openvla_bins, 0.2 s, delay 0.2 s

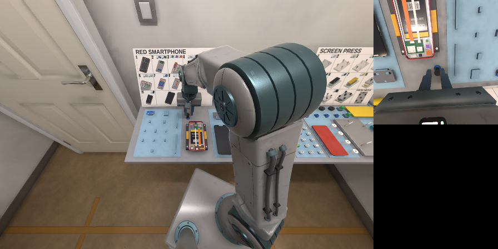R 11 -61 655, 0 57 82, -100 0 0, 21. Base. Head 26 55. Camera 553, 0 -57 -82

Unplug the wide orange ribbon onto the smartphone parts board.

141 153 110 128 128 128 27 128 128 128 128 128
